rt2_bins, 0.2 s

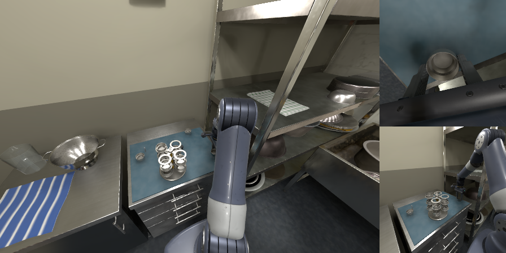R 472 -241 39, -1 1 -100, 98 -17 -1, 52. Base. Camera 21 120 671, 73 -30 -61, -38 -93 0

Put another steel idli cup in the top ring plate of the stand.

0 126 130 147 128 128 128 154 128 128 128
